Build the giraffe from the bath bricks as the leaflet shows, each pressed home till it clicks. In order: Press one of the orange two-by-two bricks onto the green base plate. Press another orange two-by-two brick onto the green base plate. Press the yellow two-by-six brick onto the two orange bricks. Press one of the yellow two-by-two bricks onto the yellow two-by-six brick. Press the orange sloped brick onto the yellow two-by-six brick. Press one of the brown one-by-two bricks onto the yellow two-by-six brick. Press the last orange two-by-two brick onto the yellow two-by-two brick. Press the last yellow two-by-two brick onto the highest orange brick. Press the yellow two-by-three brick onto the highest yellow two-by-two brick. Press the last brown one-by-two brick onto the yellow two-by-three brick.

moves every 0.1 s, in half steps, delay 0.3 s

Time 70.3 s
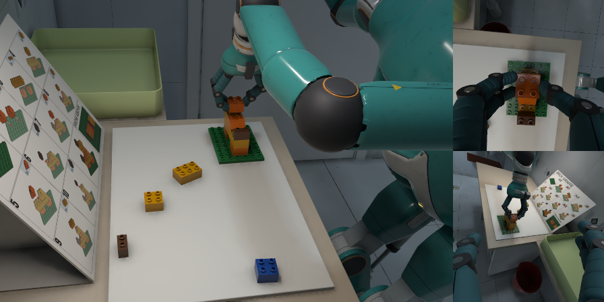C536 R531572532464538415411457518126t500425646i512574647m488574647e596610587 L515623467492595529598502521026t500521645i512478647m488478647e541576380

L498508509
L498508509
L499508504502500501500
L500508500
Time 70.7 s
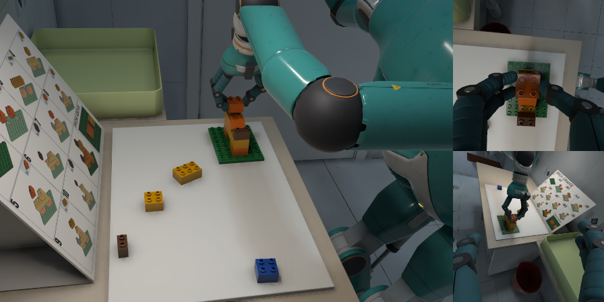C536 R531572532464538415411457518126t500425646i512574647m488574647e596610587 L515623468492595529598502522026t500521645i512478647m488478647e541577380

L500510497
L500512497
L500518497
L500522497
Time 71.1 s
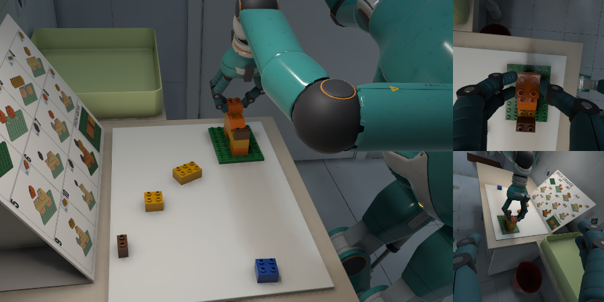C536 R531572532464538415412457518126t500425646i512574647m488574647e596610587 L515624469491595530598502522026t500521645i512478647m488478647e541578380

L500526497i500517494
L500526497
L500526497t500479491
Li500518494m500517494
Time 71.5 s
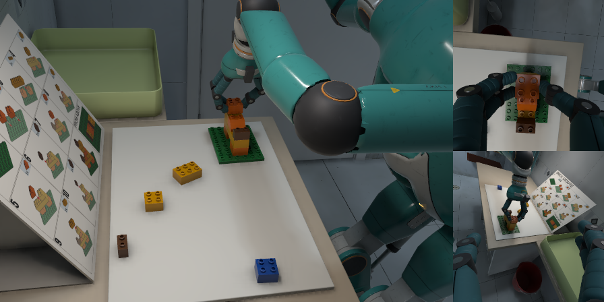C536 R532572532464538415412457518126t500425646i512574647m488574647e596610587 L515625469490595531598503522025t500520645i512478647m488478646e541578380

Lt500478491m500518494
L500524497t500477490i500519493
L500514497i500520493m500519494
L500502497t500476490
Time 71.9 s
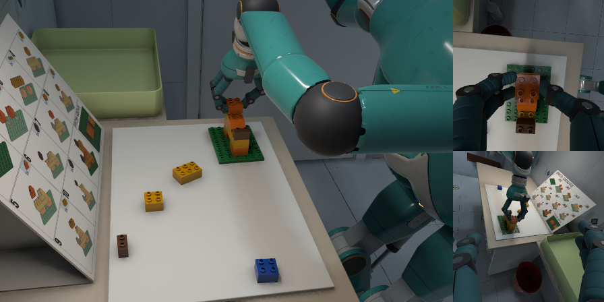C536 R532572532464538415412457518126t500425646i512574647m488574647e596610587 L515625469490595531598503522025t500520644i512478646m488478646e541578380

L498498499
L500494500
L500492500
hold
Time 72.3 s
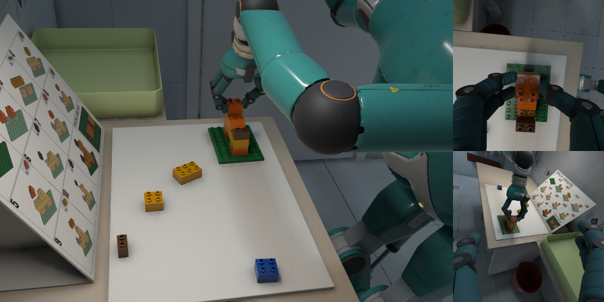C536 R531572532464538415411457518126t500425646i512574647m488574647e596610587 L515625469491595530598502522025t500520645i512478646m488478646e541578380

hold
hold
hold
L500502500
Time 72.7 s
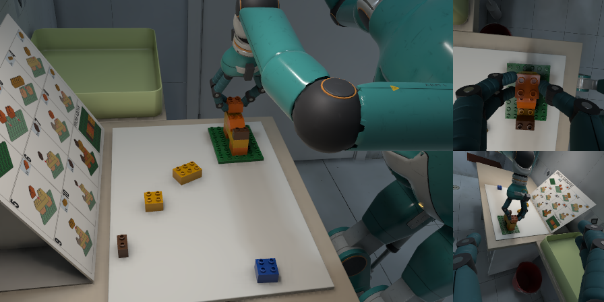C536 R531572532464538415412457518126t500425646i512574647m488574647e596610587 L515624469491595530598502522025t500520645i512478646m488478646e541577380

L499504502
hold
L500504500
L500506500
